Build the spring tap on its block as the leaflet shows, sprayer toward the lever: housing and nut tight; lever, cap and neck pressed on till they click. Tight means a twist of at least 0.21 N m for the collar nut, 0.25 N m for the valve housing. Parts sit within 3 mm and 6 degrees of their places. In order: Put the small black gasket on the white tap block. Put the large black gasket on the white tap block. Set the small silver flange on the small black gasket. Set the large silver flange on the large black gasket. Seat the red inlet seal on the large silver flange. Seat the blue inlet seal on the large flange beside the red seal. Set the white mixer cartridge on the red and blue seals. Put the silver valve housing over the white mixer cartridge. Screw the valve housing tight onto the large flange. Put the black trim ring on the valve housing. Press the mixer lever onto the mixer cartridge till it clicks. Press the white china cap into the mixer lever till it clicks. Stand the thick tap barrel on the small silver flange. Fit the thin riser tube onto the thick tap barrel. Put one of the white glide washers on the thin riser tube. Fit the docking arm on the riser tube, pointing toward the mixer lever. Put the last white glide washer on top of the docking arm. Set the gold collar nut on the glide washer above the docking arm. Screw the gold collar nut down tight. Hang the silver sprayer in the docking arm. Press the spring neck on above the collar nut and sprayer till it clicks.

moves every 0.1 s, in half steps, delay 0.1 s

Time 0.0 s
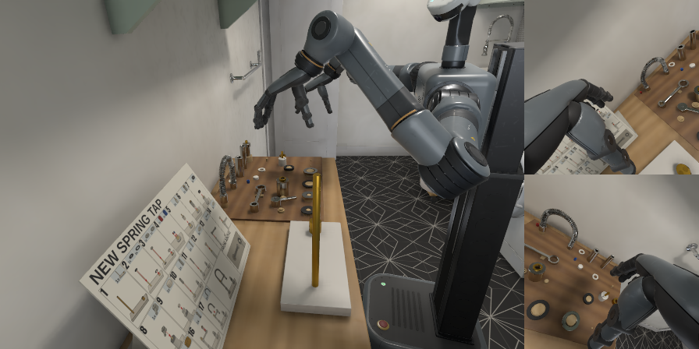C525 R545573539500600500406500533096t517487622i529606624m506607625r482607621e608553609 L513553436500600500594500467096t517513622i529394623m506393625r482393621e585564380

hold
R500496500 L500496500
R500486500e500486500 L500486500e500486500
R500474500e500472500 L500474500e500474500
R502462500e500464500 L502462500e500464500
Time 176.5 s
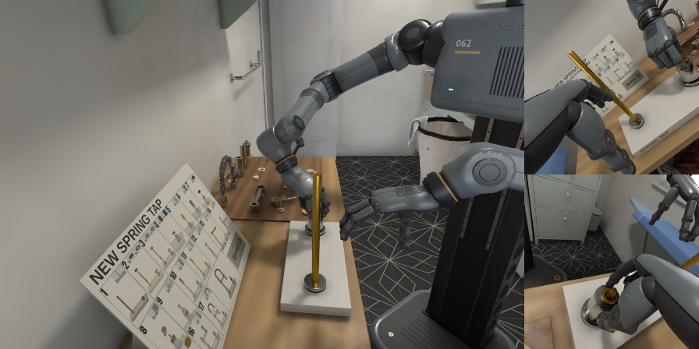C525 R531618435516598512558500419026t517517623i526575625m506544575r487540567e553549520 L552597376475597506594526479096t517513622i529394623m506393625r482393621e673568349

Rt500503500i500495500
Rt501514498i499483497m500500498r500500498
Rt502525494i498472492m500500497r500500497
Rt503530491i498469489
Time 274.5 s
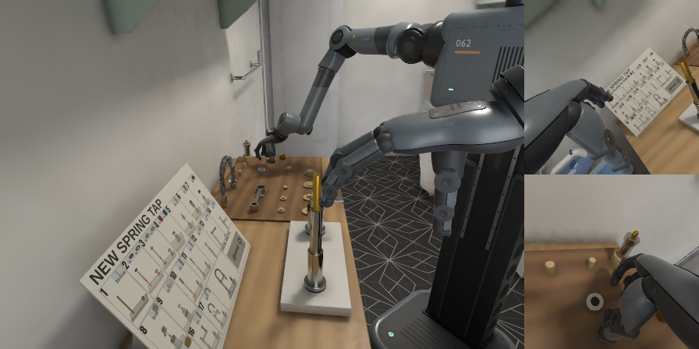C525 R497633562484598488446501584024t517519607i526574609m506544575r487540567e576517557 L533545323476596511589527462096t517513622i529394623m506393625r482393621e645532334

hold
R493520493
R486540489
R484544489e492550491
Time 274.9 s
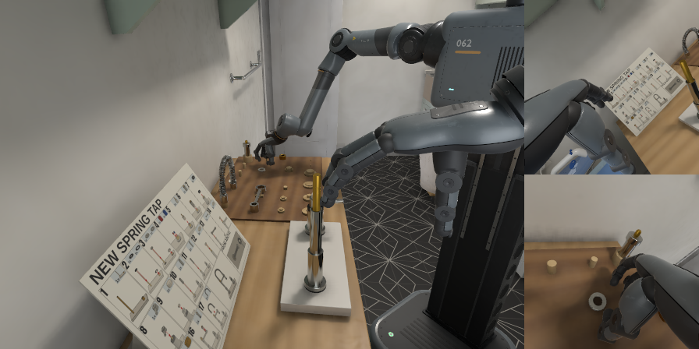C525 R496638561484598489445501584024t517519607i526574609m506544575r487540567e575523557 L534545323475596511589527462096t517513622i529394623m506393625r482393621e645532334

R486534492e490538490
R493518493
hold
R502500500
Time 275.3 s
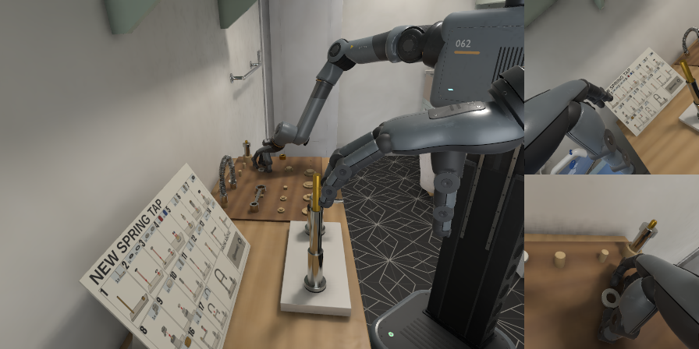C525 R494642559484598489445501584024t517518607i526574609m506544575r487540567e574528556 L533545323476596511589527462096t517513622i529394623m506393625r482393621e645532334

Rt500502500i500497500
Rt500504500i500495500
hold
Rt500504500i500495500
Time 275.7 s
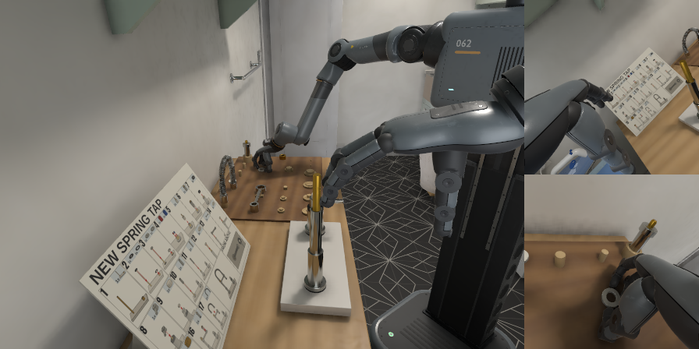C525 R494642559484598489445501584020t517521607i526570609m506544575r487540567e574528556 L533545323475596511589527462096t517513622i529394623m506393625r482393621e645532334

Ri500495500
Ri500495500
Rt500503500i500498500
Rt500501500i500499499r500500499
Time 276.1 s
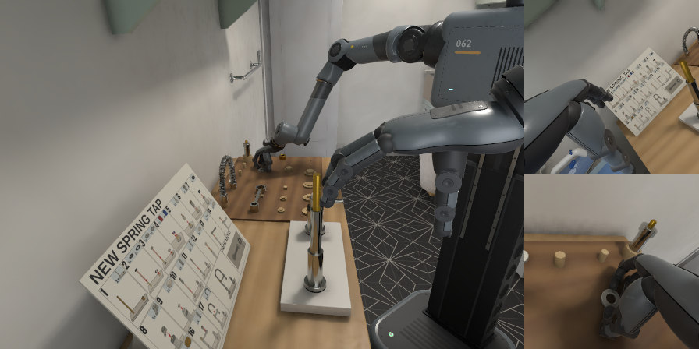C525 R494642559484598489445501584016t517523607i526566609m506544575r487540567e574528556 L533545323475596511589527462096t517513622i529394623m506393625r482393621e645532334

Rt500502499i500497498m500500497r500500497
hold
Rt500502500i500496499m500500497r500500497
Rt500501500i500497500m500500497r500500497
Rm500500497
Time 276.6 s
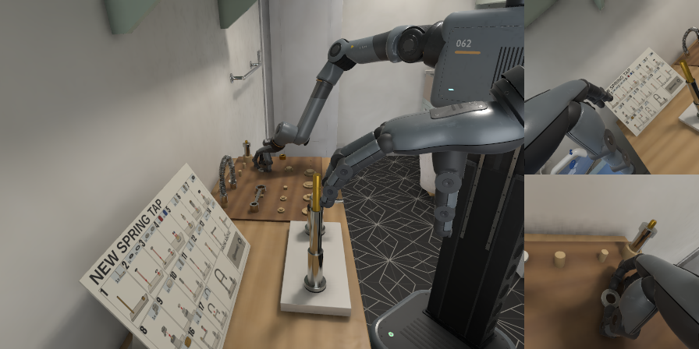C525 R494642559484598489445501584015t517524607i526566609m506544571r487540563e574528556 L533545323475596511589527462096t517513622i529394623m506393625r482393621e645532334

Ri500497499r500501498
hold
Rt500502499i500496498m500500499
Rm500500499r500500499
R500500500t500503499m500500498r500501498
R500488500m500500498
R500476498t500502499m500500498
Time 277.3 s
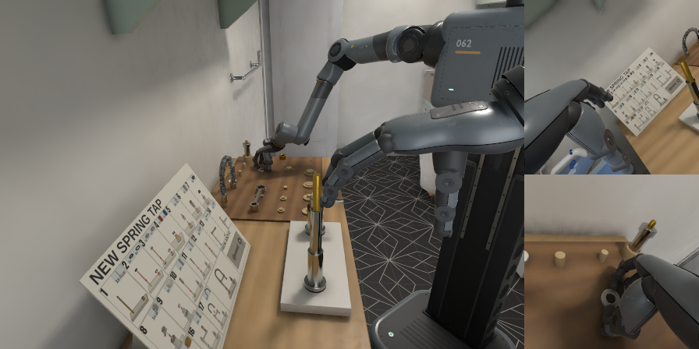C525 R494642559484598489445501584015t517524607i526567609m506544568r487542560e574527556 L533545323475596511589527462096t517513622i529394623m506393625r482393621e645532334

R502466481500496500500t501500499i500496499
R507458460500492500500m500500501r500499501
R510454435500486500500m500500502
R515452418500482500500t500501500i500497499
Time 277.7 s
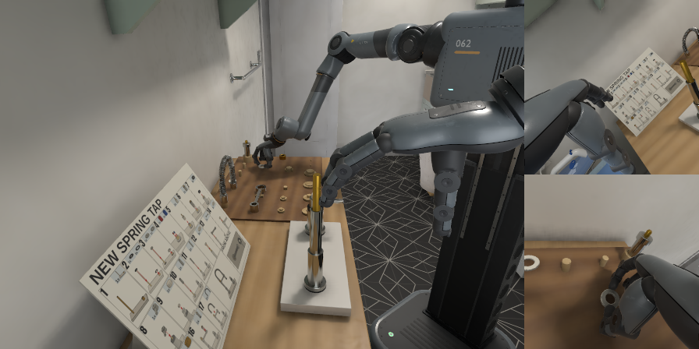C525 R495634553484598488442500581015t518524607i526566609m506544567r487542560e574518556 L533545323476596511589527462096t517513622i529394623m506393625r482393621e645532334

R516450411500482500500
R515448408500482500500t500502499
R515450409500482498500t500503499i500495499m500500499
R515450410498480498500t500504498i500495498r500501499
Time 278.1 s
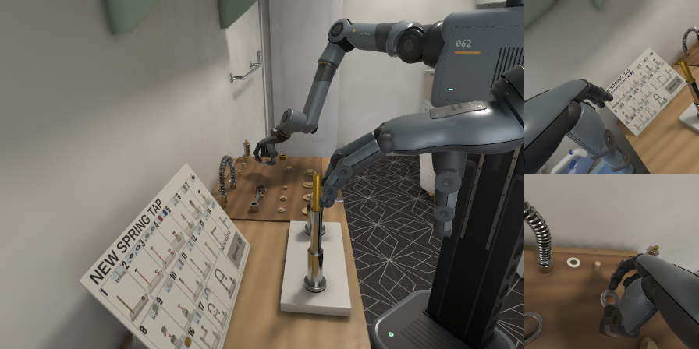C525 R498623533485598486431500573015t518524608i526566609m506544568r487541560e574509555 L533545323476596511589527462096t517513622i529394623m506393625r482393621e645532334

R516450411498480500500t500504499m500500498
R515450410500482500500r500501498
R515450410500482498500m500500498
R516450411500482498500t500503499
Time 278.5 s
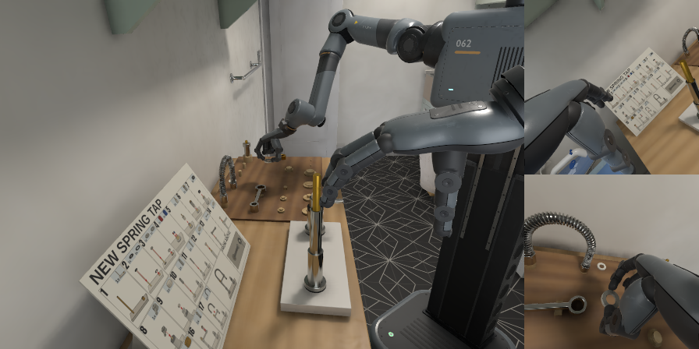C525 R501611513488598484422500562014t517525608i526566610m506544566r487542559e573503554 L533545323476596511589527462096t517513622i529394623m506393625r482393621e645532334

R516450411500482500500t500502499i500496499m500500501r500500501
R516450411500480500500r500499502
R515450410500480500500m500500503
R515450410500482500500i500496498r500499502
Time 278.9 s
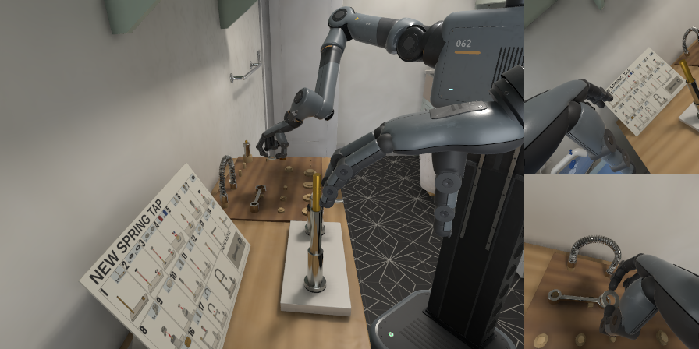C525 R505600493490598482413501550014t517525608i526565610m506544567r487542559e572503553 L533545323476596511589527462096t517513622i529394623m506393625r482393621e645532334

R516452411500482500500
R513450410498482500500e480526490
R513448410498482500500
R516450411500482498500
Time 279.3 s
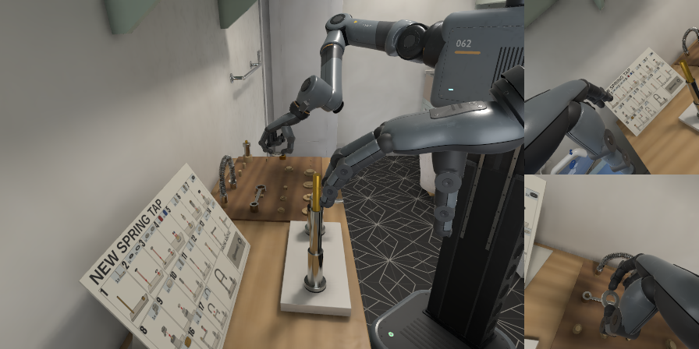C525 R508589473492598481407500537014t517525608i526565610m506544568r487541561e568510551 L533545323476596511589527462096t517513622i529394623m506393625r482393621e645532334

R516452411500482498500
R513448410500482500500
R514450412500482500500
R514450412498482500500
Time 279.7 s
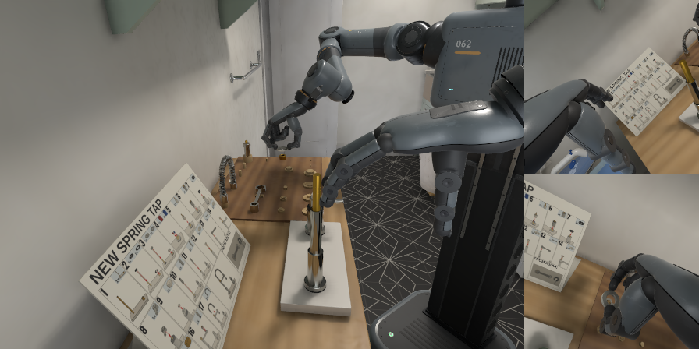C525 R511577453496598480403501524014t517525608i526565610m506544568r487541561e559521544 L533545323476596511589527462096t517513622i529394623m506393625r482393621e645532334

R513450410498480500500e456528441
R514452412500480500500
R515452408500480500500
R516462405500482500500
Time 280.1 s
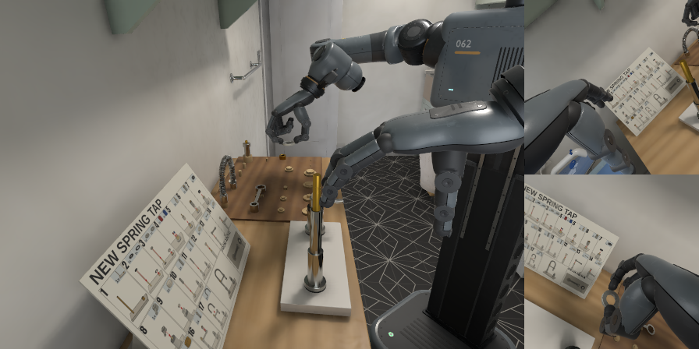C525 R515566432499598480400501509014t517525608i526565610m506544568r487541561e550527529 L533545323476596511589527462096t517513622i529394623m506393625r482393621e645532334

R516472401498480500500
R515484399498480500500
R517494399500480500500e476508415
R517504399500480500500
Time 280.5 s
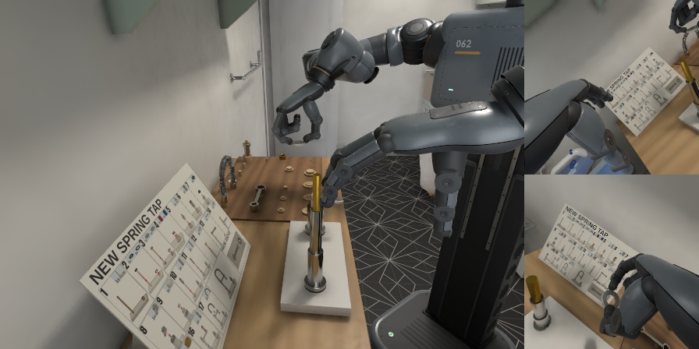C525 R519561410503598480400501494014t517525608i526565610m506544568r487541561e543531510 L533545323476596511589527462096t517513622i529394623m506393625r482393621e645532334

R518508401498480502500t500503498
R517510407498480502500i499495498m500500499r500501499
R511514431498484500500m500500498r500501498
R507518454498490500500
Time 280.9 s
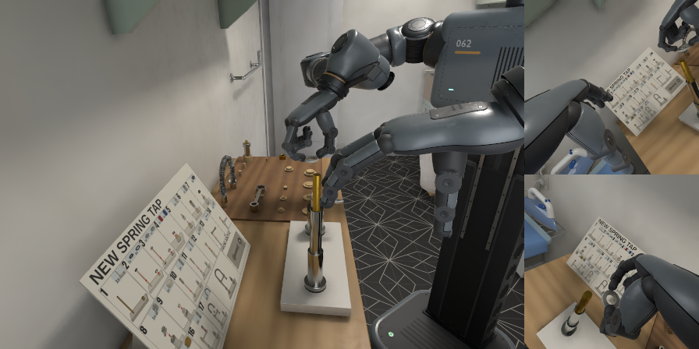C525 R523563389505598481402501478014t517525608i526566610m506544568r487542560e541533493 L533545323476596511589527462096t517513622i529394623m506393625r482393621e645532334

R502512481m500500498r500500498
R499504496
Rt501501499i500496498m500500501r500500501
hold
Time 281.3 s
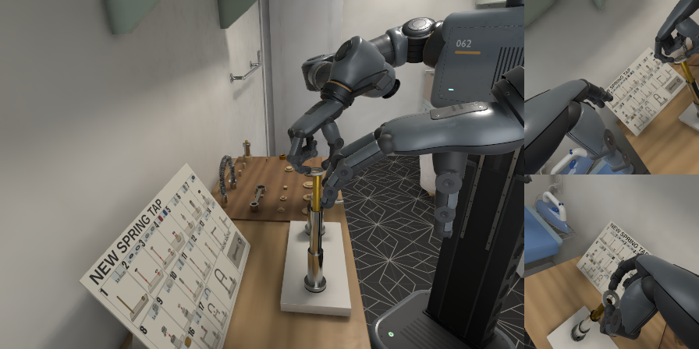C525 R523565385505598481403500476014t517525608i526566610m506544566r487542558e542534491 L533545323476596511589527462096t517513622i529394623m506393625r482393621e645532334

R500500502500500500500m500500502
R502500500502500502500r500499501
R504502499507500503500
R504504499509500502500
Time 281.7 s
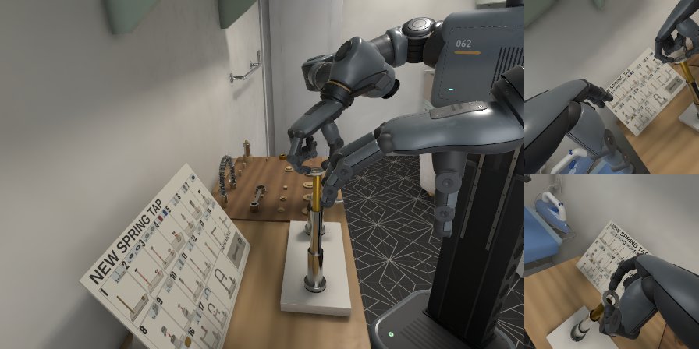C525 R523565385504598482403500476014t518525608i526566610m506544568r487541560e542533490 L533545323476596511589527462096t517513622i529394623m506393625r482393621e645532334

R504506497507500503500
R502512500
R500524500
R498544502e503510504
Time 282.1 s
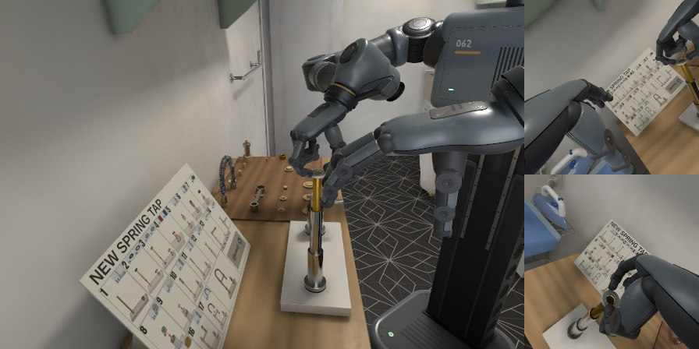C525 R524567384503599486403499476014t518525608i526566610m506544568r487541560e542534489 L533545323475596511589527462096t517513622i529394623m506393625r482393621e645532334

R500560502
R500564500
R500560500
R500544500500500502500
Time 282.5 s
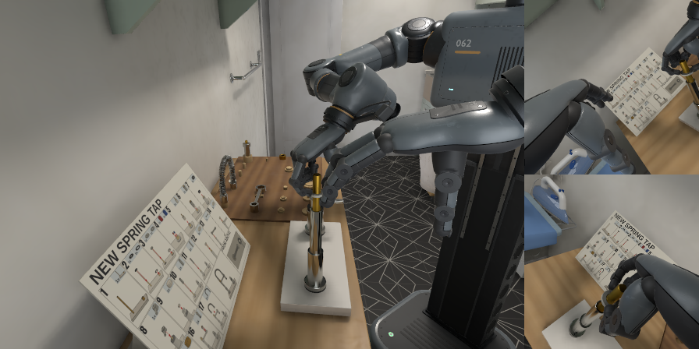C525 R524580385503599487403499476014t518525608i526566610m506544568r487541560e543539490 L533545323476596511589527462096t517513622i529394623m506393625r482393621e645532334

R500528500t500501499i500497499m500500501r500500501
R500512502500500500500i500499500m500500501r500500501
Rt500499500i500501500m500500499r500500499
R500502500t500498500m500500499r500500499
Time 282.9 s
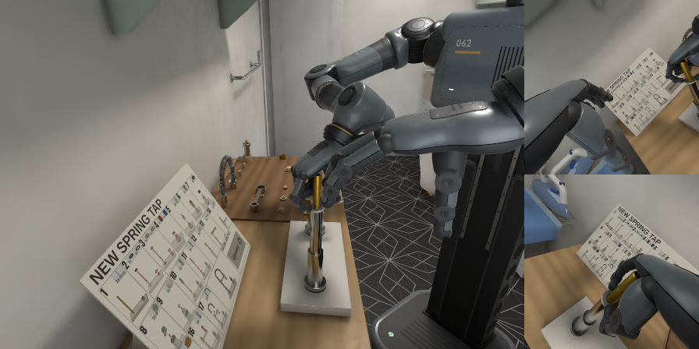C525 R524585385502599487403499475014t518525608i526566610m506544569r487541561e544541490 L534545323475596511589527462096t517513622i529394623m506393625r482393621e645532334

Rt500497500i500502500
Rt500497500i500503500
Rt500494500i501507500m500500501r500500501
Rt500496500i501507499m500500504r500499504
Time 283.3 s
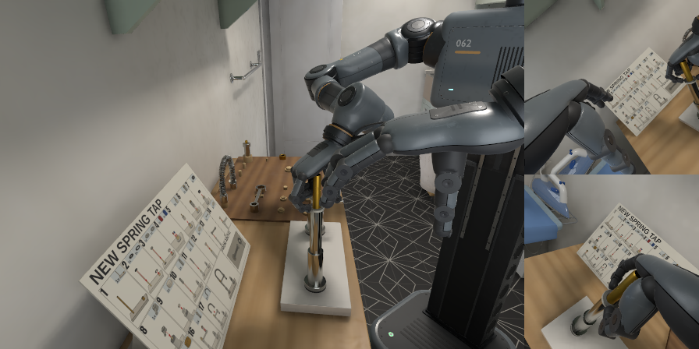C525 R524586385502599487403499475018t518522608i526568610m506544568r487541560e544541490 L533545323476596511589527462096t517513622i529394623m506393625r482393621e645532334

Rm500500505r500499505
Rm500500505r500500505
Rm500500504r500500503
hold
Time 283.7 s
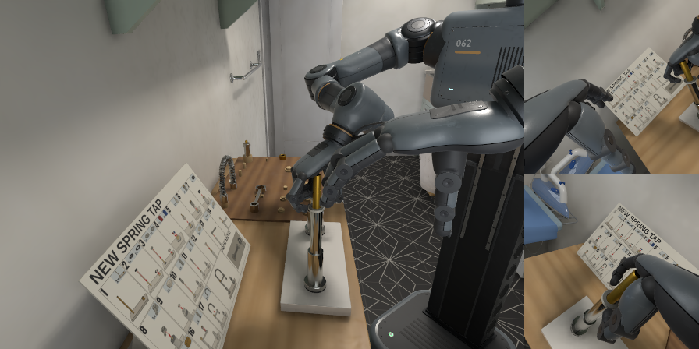C525 R524586385502599487403499475025t518518608i527574609m506544573r487540565e544541490 L533545323475596511589527462096t517513622i529394623m506393625r482393621e645532334

Rr500500501
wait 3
R498490511
R496478519
R494474523
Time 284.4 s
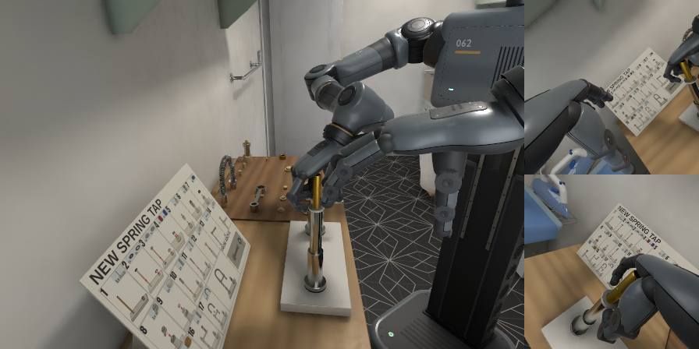C525 R523584386502599487403499475025t518518608i527575609m506544575r487540567e544540492 L533545323476596511589527462096t517513622i529394623m506393625r482393621e645532334

R494478523
R497488515
R499496504
hold
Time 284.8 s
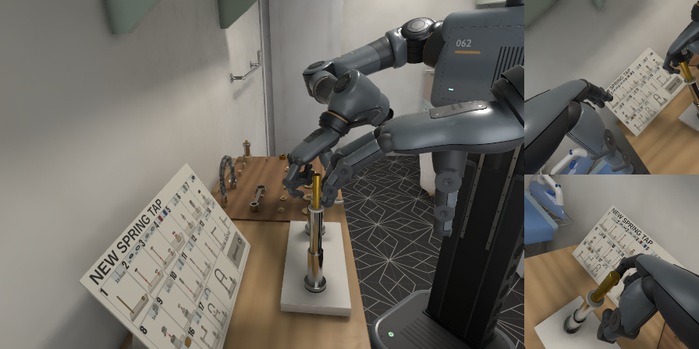C525 R523580390502599486403499475025t518518608i527575609m506544575r487540567e543539495 L533545323475596511589527462096t517513622i529394623m506393625r482393621e645532334

hold
hold
Rt500498503i500503505m500500504
Rt499491511i501513513m500505522
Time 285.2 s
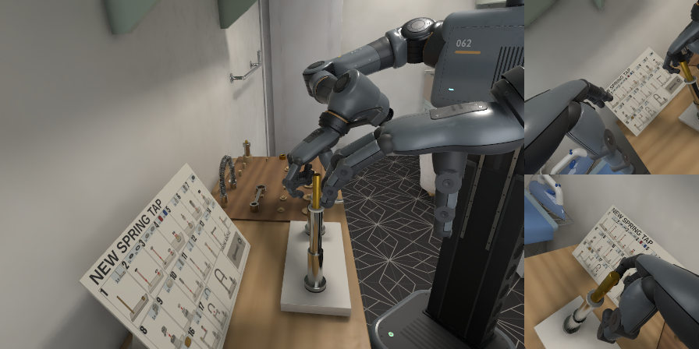C525 R522580390502599487403499475026t518518608i527575610m506544575r487540567e543539495 L533545323476596511589527462096t517513622i529394623m506393625r482393621e645532334

Rt499479515i502524515m500528543
Rt500474511i502527509m500552544
Rt500478504m500553528
Rm500539508
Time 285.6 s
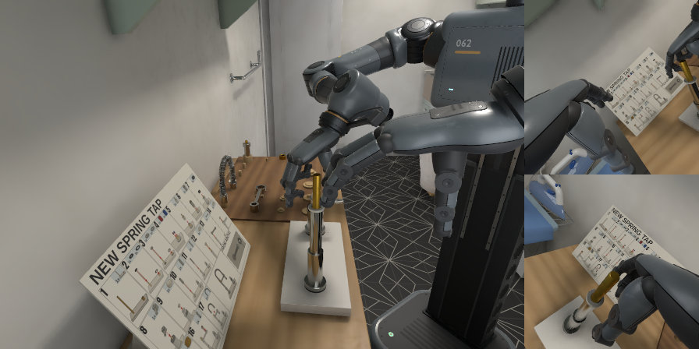C525 R522580390502599487403499475088t517493623i529605624m506588624r487540567e543539495 L533545323476596511589527462096t517513622i529394623m506393625r482393621e645532334

Rt500495499m500520500
hold
hold
Rt500499500m500501500
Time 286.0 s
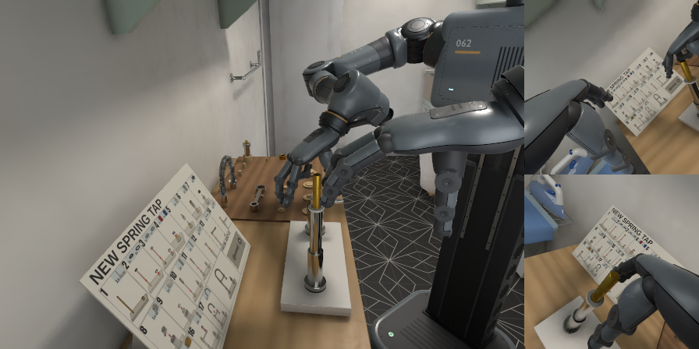C525 R522580390502599487403499475096t517488622i529605624m506607624r487540567e543539495 L533545323476596511589527462096t517513622i529394623m506393625r482393621e645532334

R499502506t500509502i500496501m500495500e497492507
R494510522500502502500t500515502i499490501m500490500
R486518543502506502500t500513501i499489500m500487500
R478530567502508502500t500509500i499491499m500487500
